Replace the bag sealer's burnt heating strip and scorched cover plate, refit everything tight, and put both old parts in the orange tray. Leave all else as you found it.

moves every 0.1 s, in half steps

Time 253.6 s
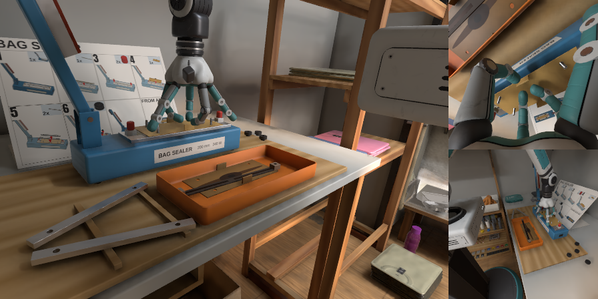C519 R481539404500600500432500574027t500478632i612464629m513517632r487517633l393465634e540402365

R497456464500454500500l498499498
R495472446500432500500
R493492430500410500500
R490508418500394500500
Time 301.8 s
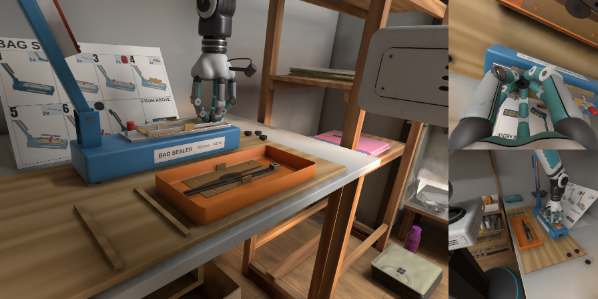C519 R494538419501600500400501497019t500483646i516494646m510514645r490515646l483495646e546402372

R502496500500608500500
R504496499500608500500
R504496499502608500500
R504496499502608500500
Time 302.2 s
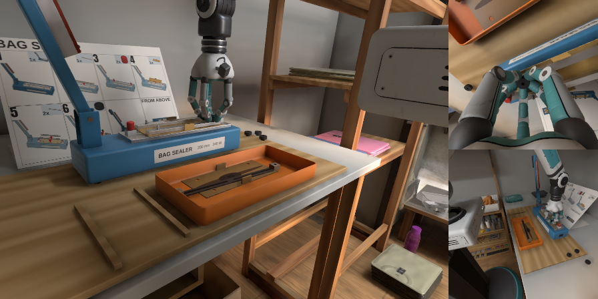C519 R494538419501600500428500569019t500483646i516495646m510514645r490515646l483495646e546402372

R504496499500606502500
R504496501500606502500
R504496499500608500500
R504496499500608500500
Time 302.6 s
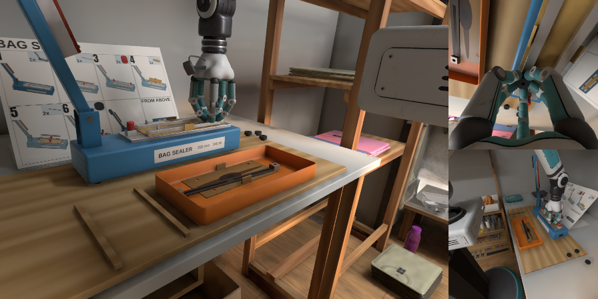C519 R494538419500600500499500600019t500483646i516495646m510514645r490515646l483495646e546402372

R504496499500608500500
R504496499500608500500
R504496499500608500500m494491495r506486492
R504496499500608500500
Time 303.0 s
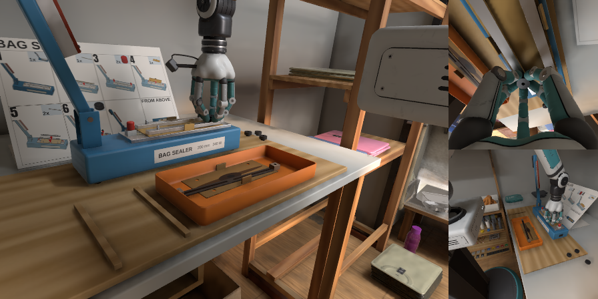C519 R494538419500600500570500571019t500483646i516494646m510514645r490515646l484495646e546402372

R504496499500608500500
R504496499500608500500
R504496499500608500500
R504496499500608500500t500505498i494503497m497496498r503493497l507501497
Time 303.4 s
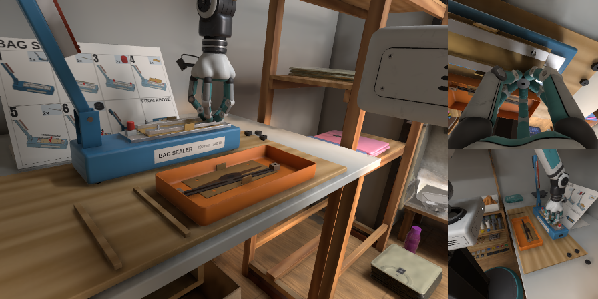C519 R494538419500600499600500499019t500483646i516494646m510514645r490515646l483495646e546402372

R504496499502608500500t500501500i499500500m500500501r501500500l501500500
R504496499502588500500t500499500i501500500m500501500r500501500l499500500
R504498499500546500500m501501499
R502498500t500499499i501500499r499500499l499500499
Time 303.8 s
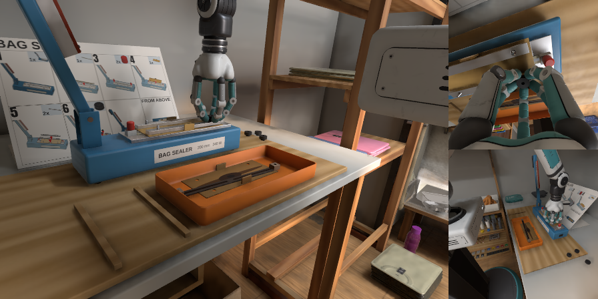C519 R494538419500600500587500451023t500481647i518493646m511515645r489517646l482495646e546402372

Rm501501499r499501499
Rt500495499i505499499m503504500r496504499l496498499
Rt500494500i506499500m504505501r495505500l494498500
Rr496504501l495498501
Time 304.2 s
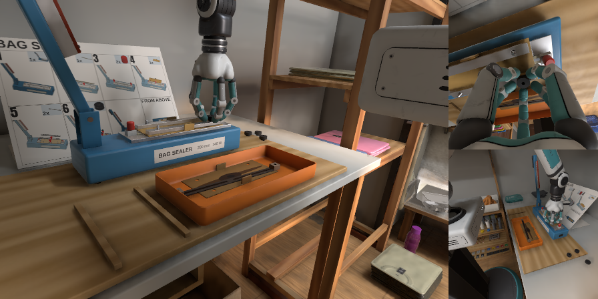C519 R494538419500600500587500451032t500476646i522492645m514519645r486520646l478493645e546402372

Rr498502501
R504498499500480500500i502500501m501501501
R504498499500438500500
R504498499500406502500l499499500
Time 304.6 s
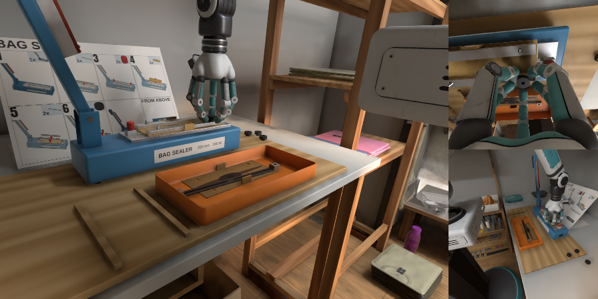C519 R494538419500600500598500479036t500474646i525492646m515521646r485521646l476493646e546402372

R502498500500394502500
R502498500500392500500
R502498500500392500500
R504498499500392500500
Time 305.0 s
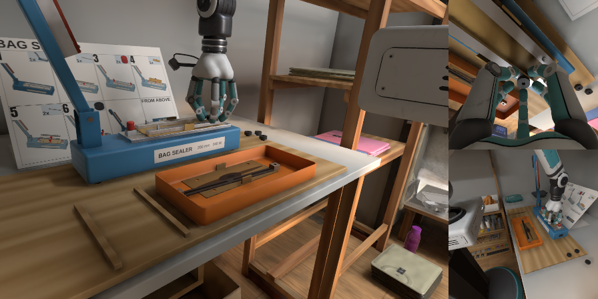C519 R494538419500600500584500555036t500474646i525492647m515521647r485521646l475492646e546402372

R504498501500392500500
R502498501500392500500
R502498500498392500500
R504498499498392500500
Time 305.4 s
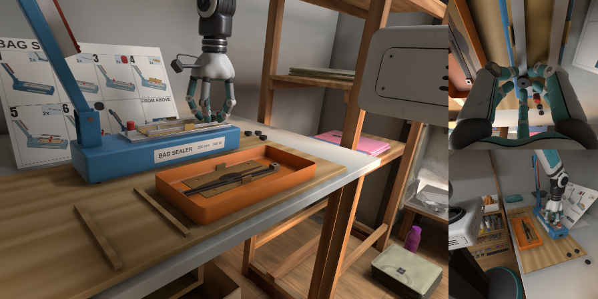C519 R494538419500600500519500598036t500474646i525492647m515521647r485521646l475492646e546402372

R504498499500392500500
R502498500500392500500
R502498500500392500500
R502498500500392500500
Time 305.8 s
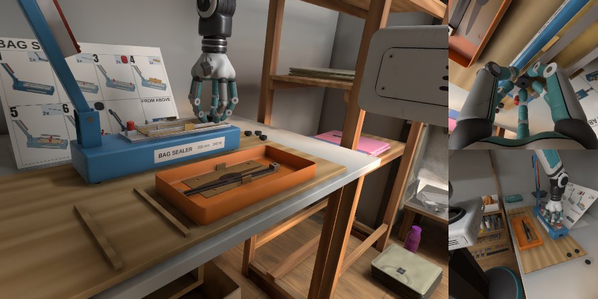C519 R494538419500600500443500582036t500474646i525492647m515521647r485521646l475492646e546402372

R502496500500392500500
R502496500500392500500
R504498499500392500500
R504500499500392500500
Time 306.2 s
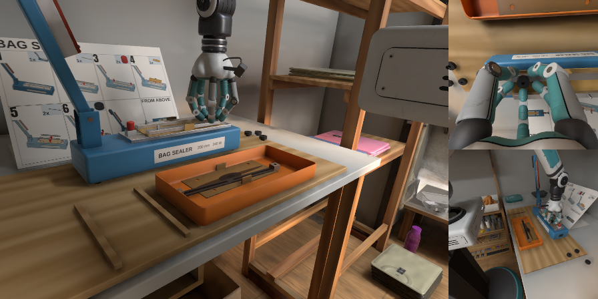C519 R494538419501600500401500517036t500474646i525492647m515521647r485521646l475492646e546401372

R502498501500392500500
R502498501498392500500
R504498499498392500500
R504498499500394500500
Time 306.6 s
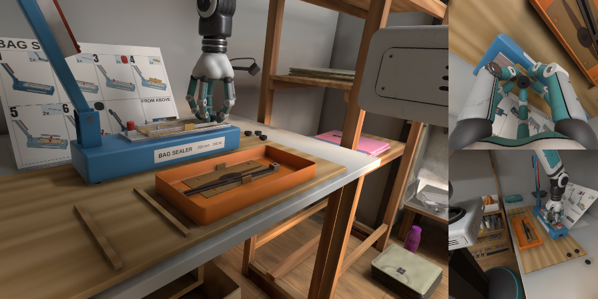C519 R494538419500600500419500441036t500474646i525492647m515521647r485521646l475492646e546402372

R502496500500392502500
R502498500500392502500
R504498499500392500500t500502500i498500500m498498500r501499500l502501500
R504498499500392500500t500506500i494502500m497496500r503496500l505502500
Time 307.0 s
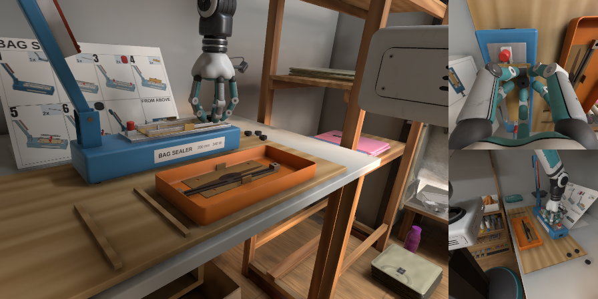C519 R494538419500600500486500401034t500475646i524492647m515520647r485521646l476492646e547401372

R502498500500402500500t500505500i495501500r505493500l508503500
R502498500500442500500t500505500i495502500m497496500r503496500l504501500
R502498500500490500500t500505500i495502500m497496500r503496500l505501500
R504498499500546502500i495502500m497496500r502497500l504501500
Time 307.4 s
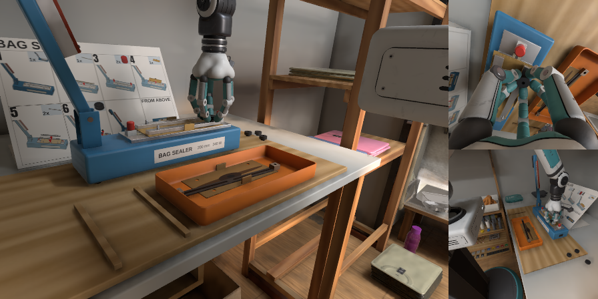C519 R494538419500600500515500401022t500481647i519494647m511515647r489516647l482494647e546402372

R504498499500588502500t500505497i492502496m495494496r505493496l508503496
R504498499500606500500t500510494i485505490m491488491r509487491l516505491
R502500500500608498500t500515490i478508484m487482485r514481485l523507485
R502498500500608500500t500515491i478508485m487482486r514481485l523506485
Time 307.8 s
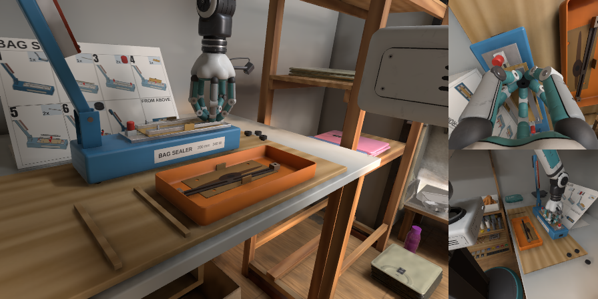C519 R494538419500600500442500418018t500483645i517494646m510513645r490514645l483496646e546402372

R504496499500608500500t500515491i478508485l523505485
R504496499500608500500m486484486
R504496499500608500500
R504496499500608500500l523504485
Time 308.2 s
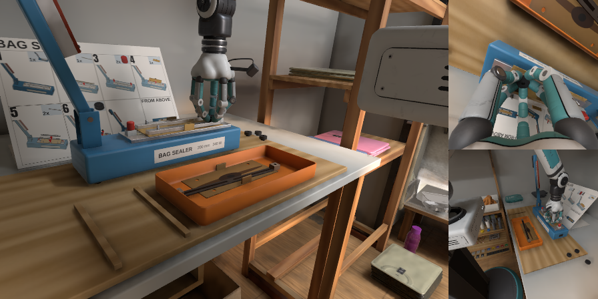C519 R494538419500600500401500484017t500483645i517495646m510513645r490514645l484496646e546402372

R504496499500608500500
R504496499500608500500
R504496499500608500500
R504496499500608500500
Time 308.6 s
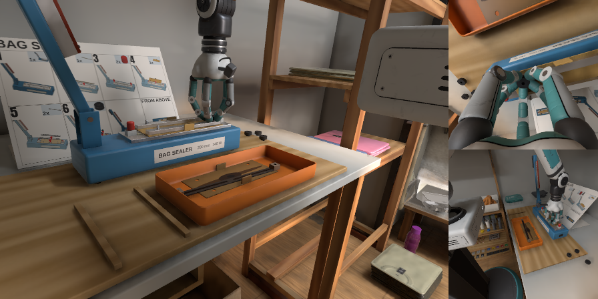C519 R494538419501600500420500559017t500483645i517495646m510513645r490513645l484495646e546402372

R504496499500608500500
R504496499500608500500
R504496499500608500500
R504496499500608502500m486484487r514482486l524503485
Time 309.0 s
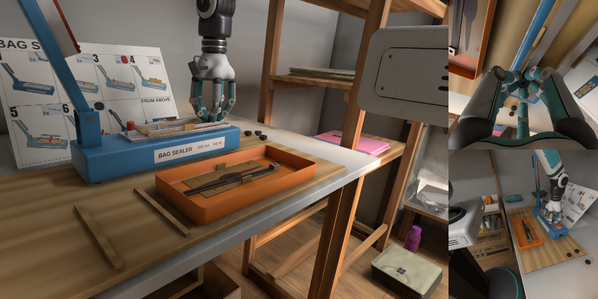C519 R494538419501600500486500599017t500483645i517495646m510513645r490513645l484495646e546402372

R504496499500608502500
R502496500500608500500
R502496500500608500500
R502496500500608500500
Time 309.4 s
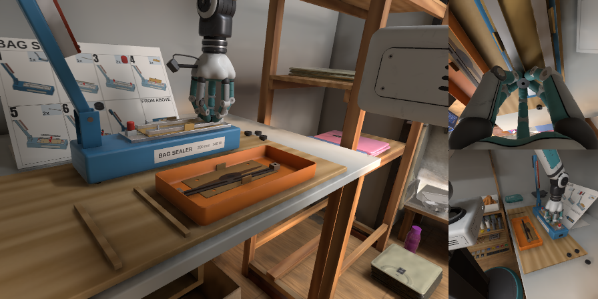C519 R494538419500600500561500579017t500483645i517495646m510513645r490513645l484495646e546402372

R504496499500608500500
R504496499500608500500t500511494i483505490m490488491r511487490l518503489
R502496500500608500500t500504498i494502497m496496497r504495497l507501497
R502496500500604500500t500499500i501500500m500501500r499500500l499500500
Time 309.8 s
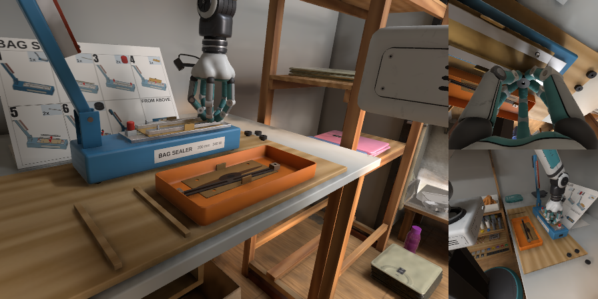C519 R494538419500600499599500512019t500483646i518494646m511514646r490514646l483495646e546402372

R502496500502568500500r499500500
R504496499502522500500t500499500m500501500r499500500
R504498499500464500500i500500499r500500499l500499499
R502498500500418500500t500498499i502500499m501502499r499502499l498499499
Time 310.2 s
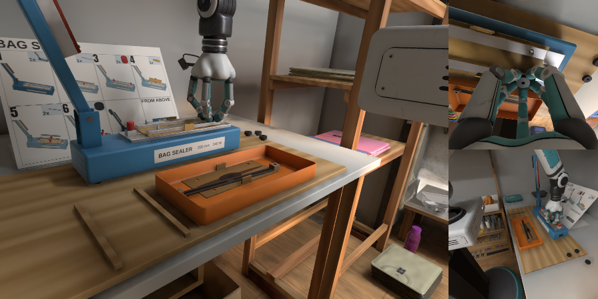C519 R494538419500600500599500511022t500481646i519494646m511515646r488515646l482494646e546402372

R502498500500398500500t500494500i505498500m503504500r497506500l494497500
R502498500500394500500t500493500i506498500m504505500r496507500
R504498499498392500500t500495501i504498501m503504501r497505501l495498501
R504498499498392500500
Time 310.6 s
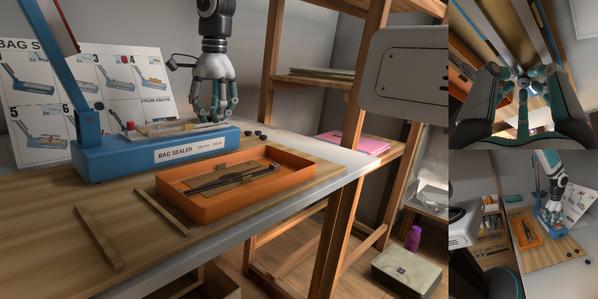C519 R494538419500600500562500578035t500474646i524492646m515520646r485521646l476492646e546402372

R502498501500392500500r500500501
R502498501500392500500
R502498500500392500500
R504498499500392500500
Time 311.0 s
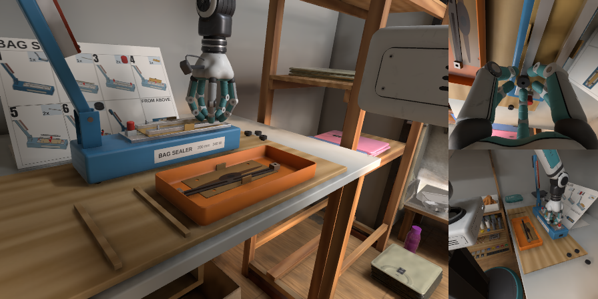C519 R494538419501600500488500599036t500474646i525492647m515520646r485521647l476492646e546402372

R504498499500392500500
R502498500498394500500
R502498500498394500500
R502498500500392500500
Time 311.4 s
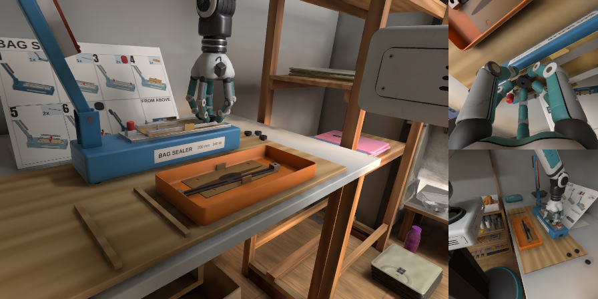C519 R494538419501600500421501561036t500474646i525492647m515520646r485521647l476492646e546402372

R504498499500392500500
R504498499500392500500
R502498501500392500500
R502498500500392500500
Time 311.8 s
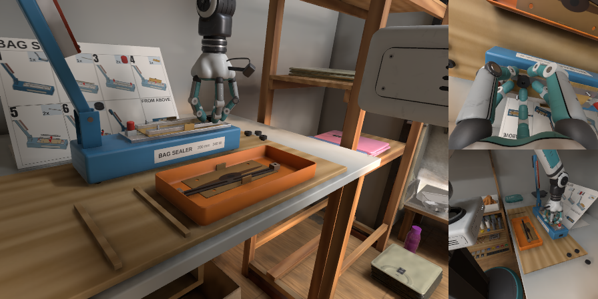C519 R494538419501600500401501486036t500474646i525492647m515520646r485521647l476492646e546402372

R502498500500394500500
R504498499498394500500
R504496499498392500500
R502498500500392502500
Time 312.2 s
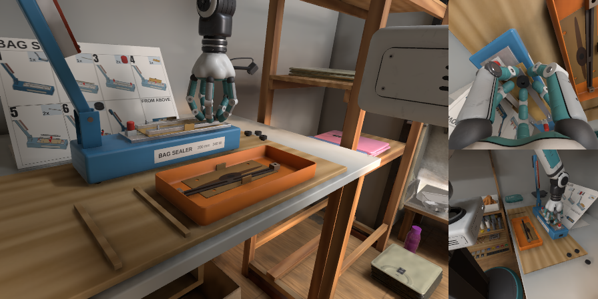C519 R494538419500600500441500420036t500474646i525492647m515520646r485521647l476492646e546402372

R502498500500392502500
R504498499500392500500
R504498499500392500500r501499500
R502498500500394500500t500504500i496501500m498497500r503496500l503501500
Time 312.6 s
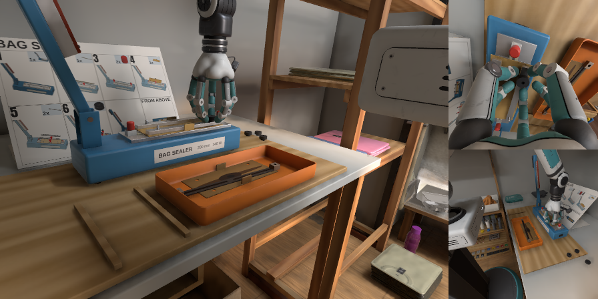C519 R494538419500600500516500401035t500474646i524492647m515520646r485521647l476492646e546401372

R502498500500394500500t500507500i493502500m496494500l507502500
R502498500500420500500t500506500i495502500m497497500r503495500l509503500
R504498499500462502500t500505500i495502500m497496500r503495500l504502500
Rr502497500l502501500
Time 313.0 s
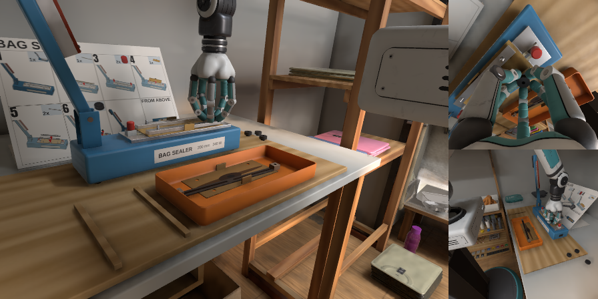C519 R494538419500600500558500419023t500481647i519494647m512516647r489515647l482494647e546401372

R504498501500500500500t500504498i493502496m496494497r504494496l506502496
Rt500509495i486505492m492489493r508489492l514505492
R502498500t500512493i483505489m490486490r510486489l517506489
R502496500500528500500i485505491r510488491
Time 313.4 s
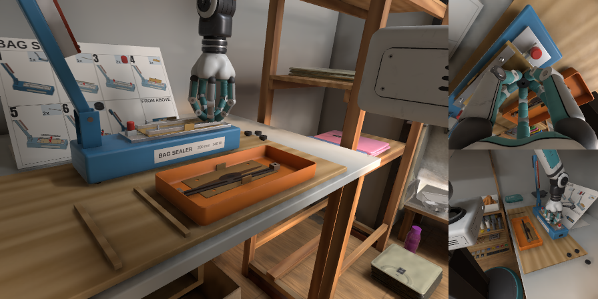C519 R494538419500600500556500417018t500483646i517495645m511514645r490513645l483494646e546402372

R502496500500570500500i484504491r509488491
R504496499500598500500m489487491r509487491l517505490
R504496499500608502500t500512493i482505489m488486489r510485489l519506489
R504496499500608500500t500515491i478507486m486483486r512482486l522507486
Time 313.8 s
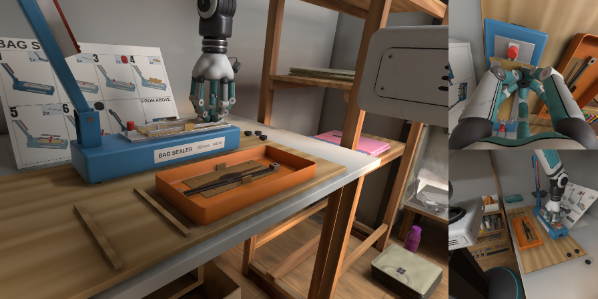C519 R494538419500600500489500401018t500483645i516495645m510513645r490513645l483494646e546402372

R504496499500608500500
R502496500500608500500i479506486l523507485
R502496500500608500500r513483486
R504496499500608500500
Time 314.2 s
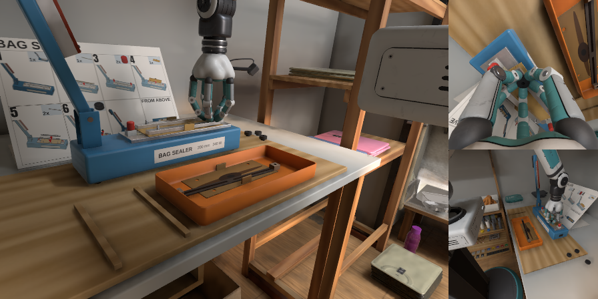C519 R494538419500600500421500438018t500483645i516495645m510513645r490513645l483494645e546402372

R504496499500608500500
R504496499500608500500
R504496499500608500500
R504496499500608500500m485484486
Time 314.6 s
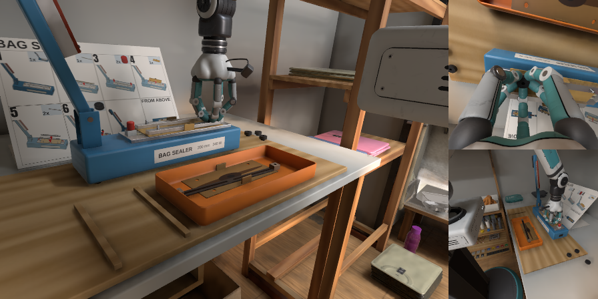C519 R494538419500600500401500513018t500483645i516495645m510513645r490513645l483494645e546402372

R504494499500608500500
R504494499500608500500
R504496499500608500500
R504496499500608500500
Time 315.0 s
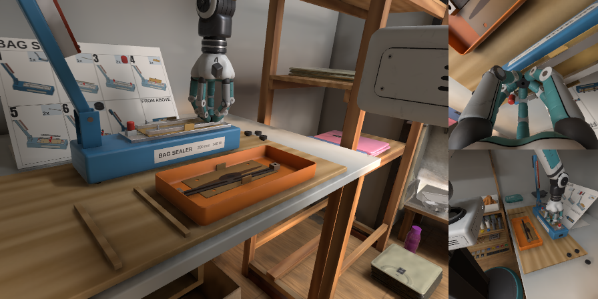C519 R494538419501600500440500580018t500483645i516495645m510514645r490513645l483494645e546402372

R504494499500608500500
R504496499500606500500i479504486
R504496499500606500500
R504494499500608502500
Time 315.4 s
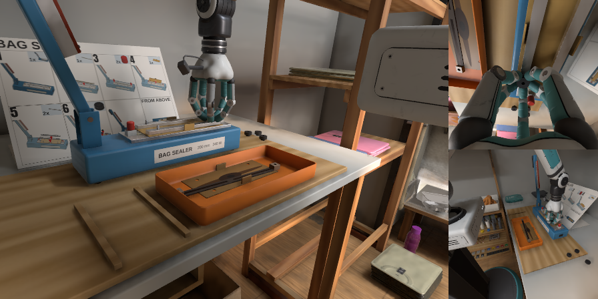C519 R494539419500600500514500599018t500483645i516495645m510514645r490513645l483494645e546402372

R504494499500608502500
R504496499500608500500
R504496499500592500500
R502494500500564500500
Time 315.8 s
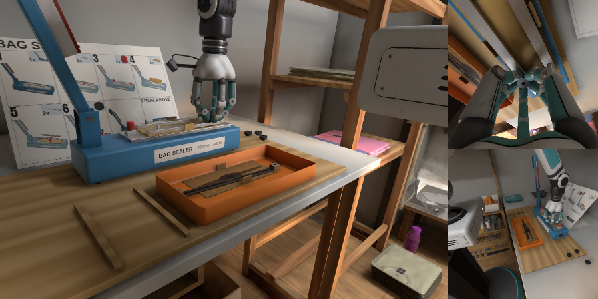C519 R494539419500600500575500566018t500483645i516495645m510513645r490513645l483494645e546402372

R502494500500544500500m484484486r512483487
R502496500500536500500
R504494499500534500500
R504494499500534500500
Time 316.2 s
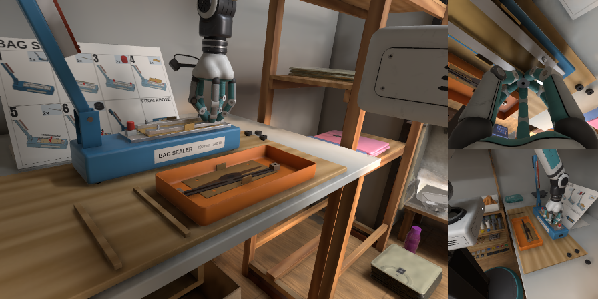C519 R494539419500600500590500543018t500483645i516495645m510513645r490513645l483494645e546402372

R502498500500488500500
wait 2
Ri478503487
hold
R504498499500498500500t500508496i489501494m492491494r507492494l512504493
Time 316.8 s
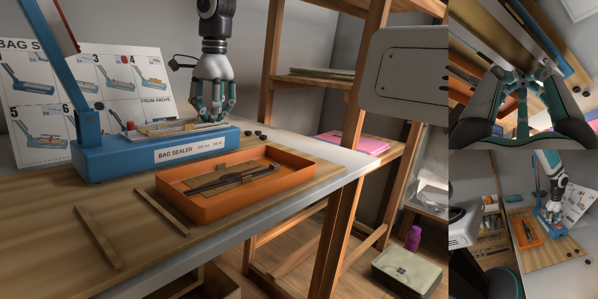C519 R494539419500600500586500551017t500483645i516496645m509514645r489513645l483494645e546402372

R504498499500494502500t500499500i499500500m500499500r500499500l501500500
R504498499502492501500i501500500m500501500r500501500l499500500
R504498499502492500500m501501500
R502500500500492500500t500500499i500500499r500501499l500500499
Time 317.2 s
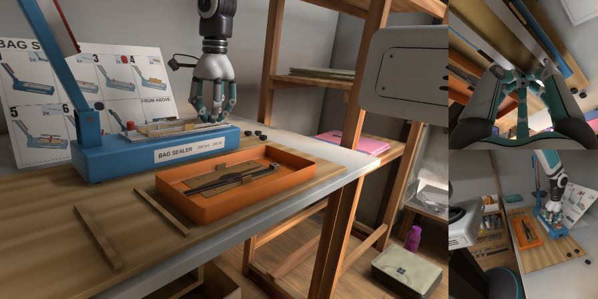C519 R494538419500600501584500555021t500481646i519496646m510516646r488514646l482493646e546402372

R502500500t500499499i500499499m501501499l499500499
R504492499500498500500t500495500i504498500m503504500r497504500l495499500
R504482499t500493501i506496501m504505501r497506501l494499501
R504466501500498500500t500495501i506496501m504504501
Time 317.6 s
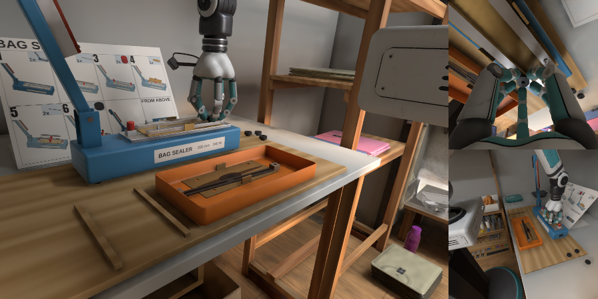C519 R494537419500600500582500557029t500477645i521494645m512519646r486517645l478492646e547401372

R505446505500496500500t500497501i503498501r499504501
R512442516500484500500
R525456533500468500500
R540486554498448500500
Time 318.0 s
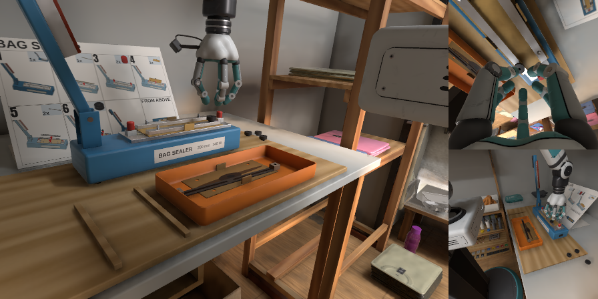C519 R496527423500600501575500566035t500474646i524492646m515521646r485520646l476492646e552397370

R551518574498430500500
R558542585500420500500
R563550588500416500500
R562550586500416500500
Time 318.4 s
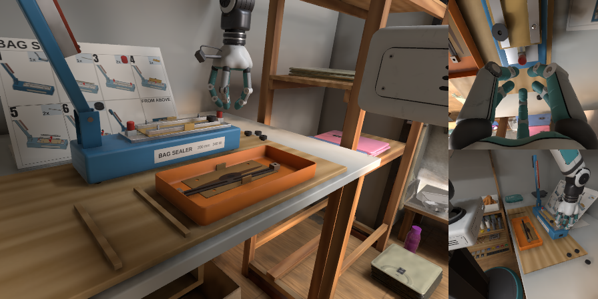C519 R507534440500600499528501596035t500474646i524492646m515521646r485521646l476492646e554403381

R562550586502416501500
R559548582502418501500
R553544574502428500500
R541538558502442500500
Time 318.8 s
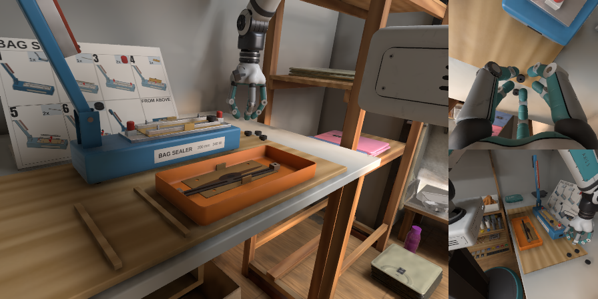C519 R519545458500600499471501596035t500474646i524492646m515521646r485521646l476492646e557413393

R525526537502462500500
R515514519502480500500
R507506504502492500500
hold
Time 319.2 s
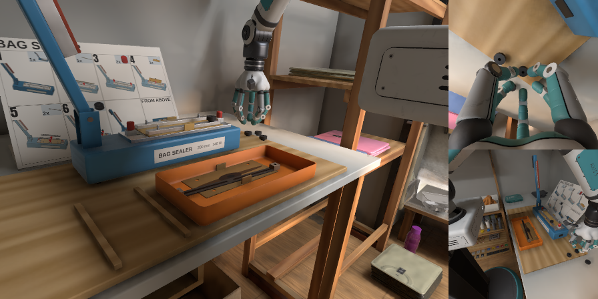C519 R523549463500600500453500588035t500474646i524492646m515521646r485521646l476492646e558417397

R500498500500500500500
hold
hold
hold
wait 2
